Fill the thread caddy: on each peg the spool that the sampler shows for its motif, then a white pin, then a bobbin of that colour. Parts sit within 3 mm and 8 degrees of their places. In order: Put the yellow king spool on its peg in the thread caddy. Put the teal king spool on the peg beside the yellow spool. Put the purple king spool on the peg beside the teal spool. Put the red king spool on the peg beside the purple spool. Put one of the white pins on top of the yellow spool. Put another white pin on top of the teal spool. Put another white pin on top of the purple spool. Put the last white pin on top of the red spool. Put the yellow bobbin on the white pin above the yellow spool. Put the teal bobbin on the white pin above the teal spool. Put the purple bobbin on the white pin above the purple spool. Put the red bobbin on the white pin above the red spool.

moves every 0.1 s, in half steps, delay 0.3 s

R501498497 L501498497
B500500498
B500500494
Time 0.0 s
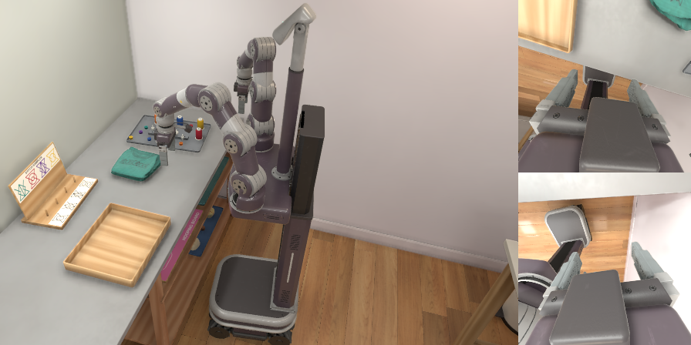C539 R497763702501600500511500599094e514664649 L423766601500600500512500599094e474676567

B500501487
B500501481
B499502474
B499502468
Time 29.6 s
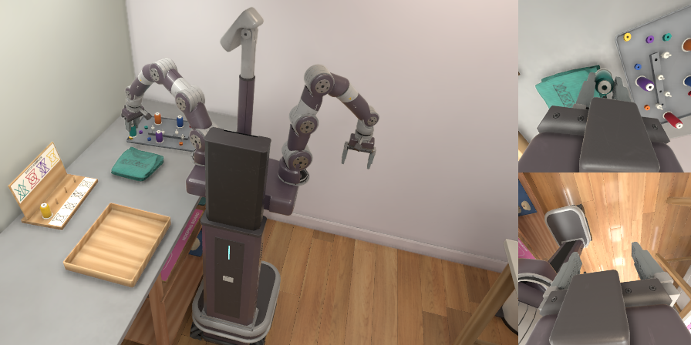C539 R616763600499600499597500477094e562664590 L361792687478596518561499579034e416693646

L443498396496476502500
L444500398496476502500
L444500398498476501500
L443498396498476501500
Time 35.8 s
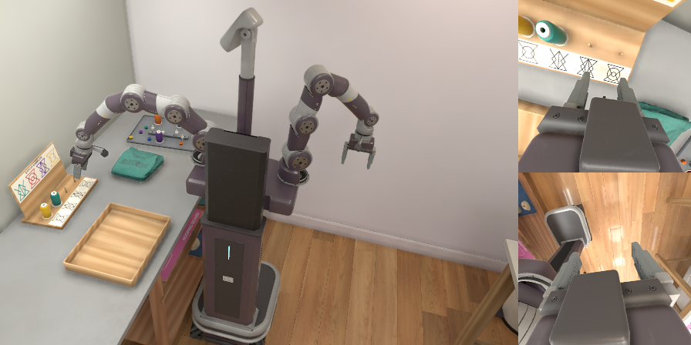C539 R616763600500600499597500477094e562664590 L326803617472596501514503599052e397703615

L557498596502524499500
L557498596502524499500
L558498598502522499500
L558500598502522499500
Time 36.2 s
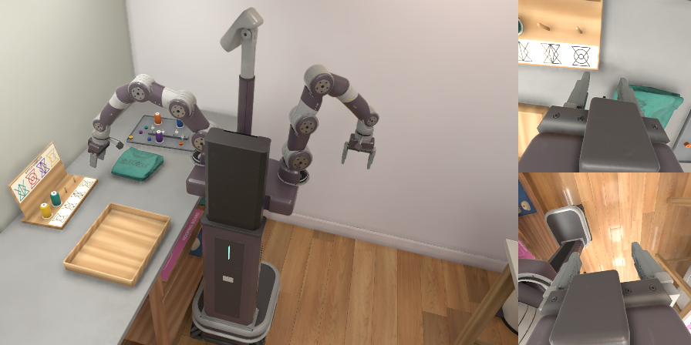C539 R616763600500600499597500477094e562664590 L337803635472596505528503596052e401699622

L558500598502522499500
L560498597502522499500
L562498596504522498500
L562498596504524498500
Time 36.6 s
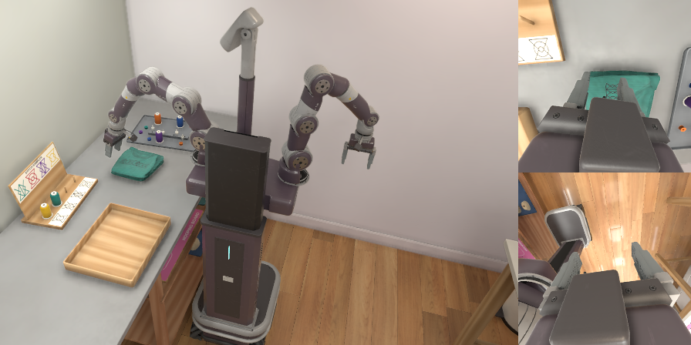C539 R616763600500600499597500477094e562664590 L350803658473596511545503589052e408696635

L563500595503524496500
L563500595501524497500
L562500593502524499500
L562500593502524499500
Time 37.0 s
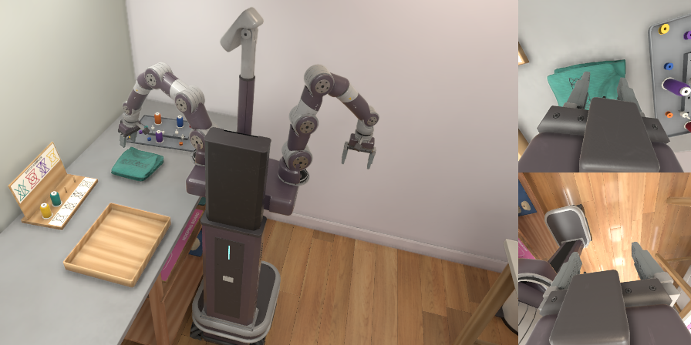C539 R616763600500600499597500477094e562664590 L361803676476596515558501582052e413695642

L563502595502524499500
L562506593502524499500
L559510586502522499500
L546516568502518499500
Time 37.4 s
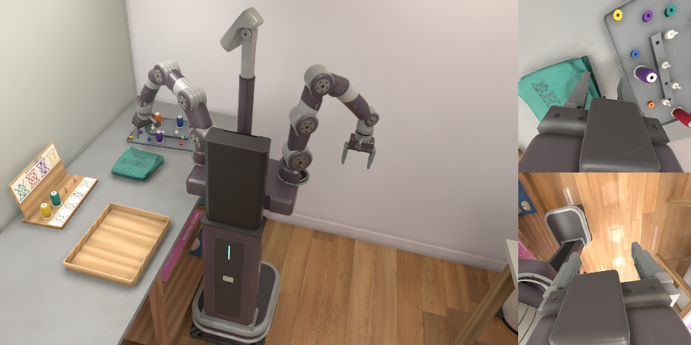C539 R616763600500600499597500477094e562664590 L375803695480596519571501571052e419697652

L531518545502512499500
L514512522
L505504509503504501500
hold
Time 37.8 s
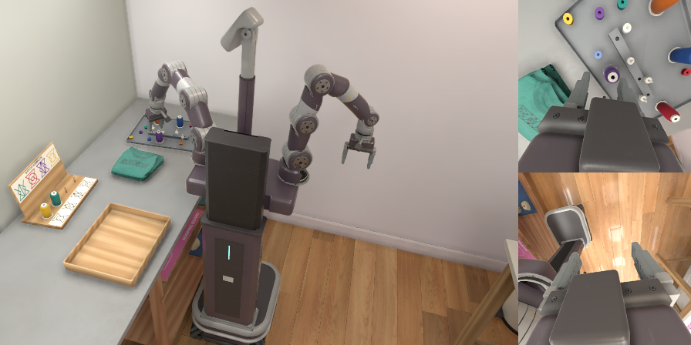C539 R616763600499600499597500477094e562664590 L386805713483596522581501559052e424701661

hold
hold
hold
L501498497
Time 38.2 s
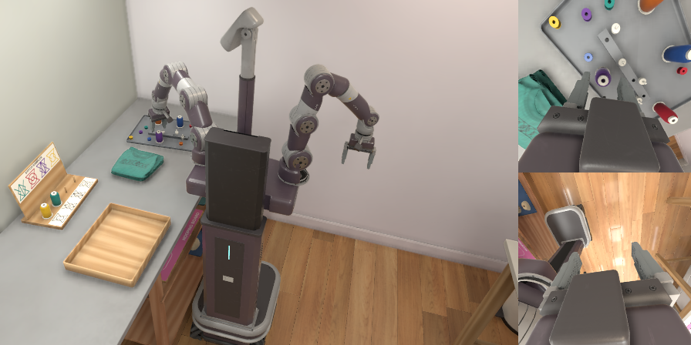C539 R616763600499600499597500477094e562664590 L388807716484596523583500556052e425703663

L500498496
L498498496
hold
hold
hold
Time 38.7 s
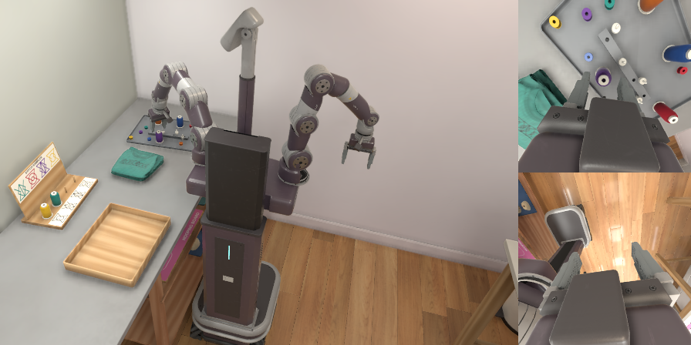C539 R616763600499600499597500477094e562664590 L388807716484596524583500556052e425703662

L502510499
L502522499
L502530499
L501530497
L501528497
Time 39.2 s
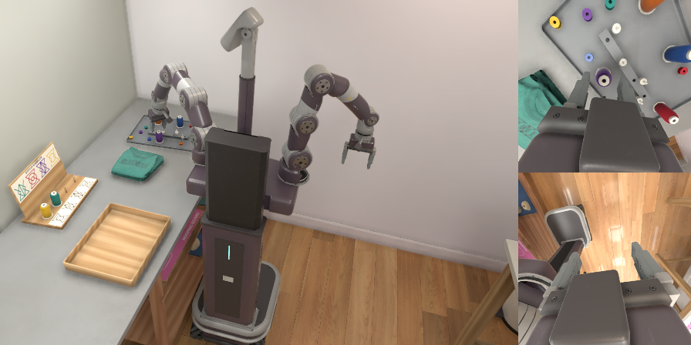C539 R616763600499600499597500477094e562664590 L388809716484596524583500556052e424704663

L501522497
L502516499
L500508500
hold
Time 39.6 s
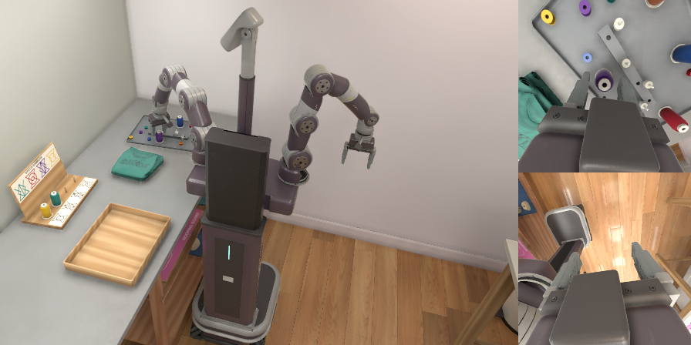C539 R616763600499600499597500477094e562664590 L388815716484596524583500556052e423708665

hold
L501498497500500500479
hold
hold
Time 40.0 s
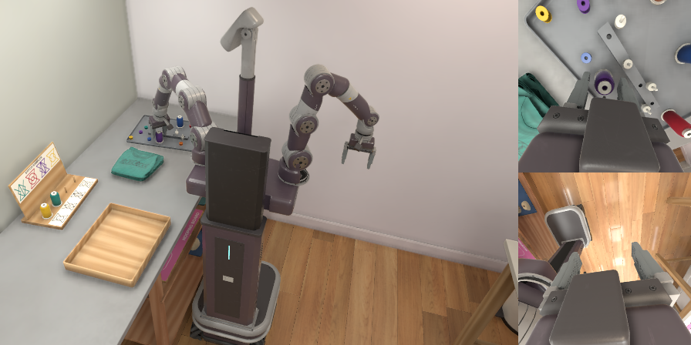C539 R616763600499600499597500477094e562664590 L388817716484596524583500556052e423710665

hold
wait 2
L501472497500500500504
L497446495500498500500
L487422480500494500500
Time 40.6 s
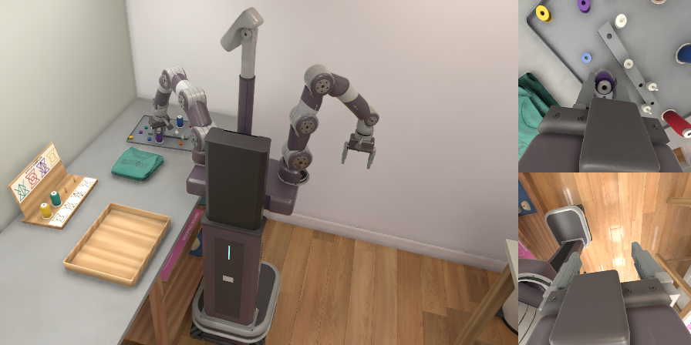C539 R616763600499600499597500477094e562664590 L388817716484596524583500556034e423710665

L474414462499490498500
L458422441499484498500
L445440425500480500500
L437458414498478501500
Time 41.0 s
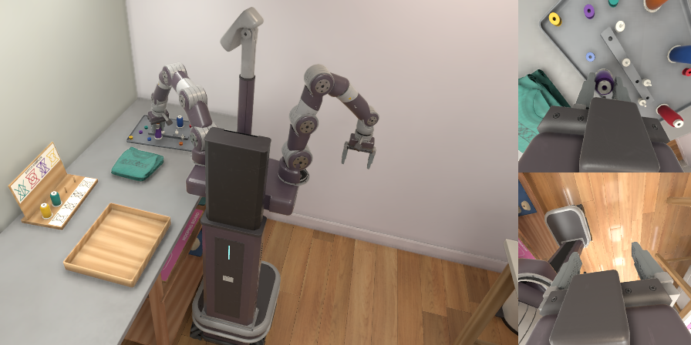C539 R616763600499600499597500477094e562664590 L386805713483596523581500559034e424699659

L435472410498478501500
L433484407498476501500
L433490407498476501500
L433496407496474502500
